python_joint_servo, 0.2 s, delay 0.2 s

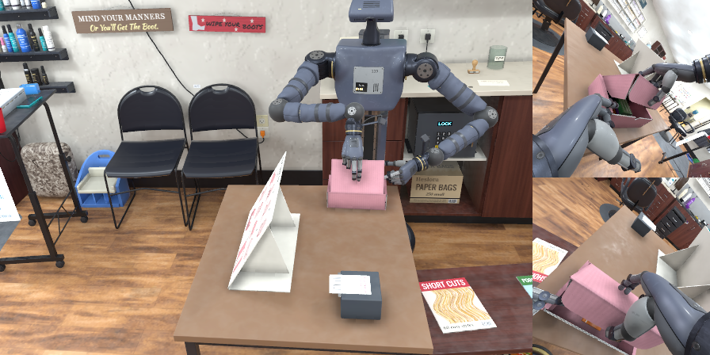R joints 72 21 -81 105 45 -89 75, 511 3 923, -11 -1 -99, 99 10 -11, 71, tips 15 3 124, 24 89 126, 6 89 125, -9 41 62, -21 40 56. L joints 2 54 -41 114 140 -11 -14, 409 90 874, -5 -98 -18, -100 3 9, 72, tips 15 12 123, 16 -108 123, 6 -43 75, -10 -40 66, -21 -39 60. Torso joints 692. Base. Camera 2126 163 1828, -83 -27 -49, -27 96 -6
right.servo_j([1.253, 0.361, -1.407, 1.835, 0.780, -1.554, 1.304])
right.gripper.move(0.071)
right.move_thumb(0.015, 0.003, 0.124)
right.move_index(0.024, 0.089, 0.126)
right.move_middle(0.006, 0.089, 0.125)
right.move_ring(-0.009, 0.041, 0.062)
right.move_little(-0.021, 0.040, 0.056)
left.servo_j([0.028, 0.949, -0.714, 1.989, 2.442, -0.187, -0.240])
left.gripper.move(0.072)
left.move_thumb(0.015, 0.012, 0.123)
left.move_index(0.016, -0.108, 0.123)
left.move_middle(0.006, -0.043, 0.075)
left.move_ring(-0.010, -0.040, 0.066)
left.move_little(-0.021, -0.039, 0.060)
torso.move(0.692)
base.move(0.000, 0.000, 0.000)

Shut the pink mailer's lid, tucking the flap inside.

right.servo_j([1.248, 0.380, -1.430, 1.921, 0.680, -1.567, 1.365])
right.gripper.move(0.048)
right.move_thumb(0.015, 0.013, 0.124)
right.move_index(0.024, 0.084, 0.126)
right.move_middle(0.006, 0.083, 0.125)
right.move_ring(-0.010, 0.041, 0.063)
right.move_little(-0.021, 0.040, 0.057)
left.servo_j([0.033, 0.952, -0.724, 1.982, 2.446, -0.187, -0.229])
left.move_index(0.010, -0.111, 0.120)
left.move_middle(0.007, -0.043, 0.074)
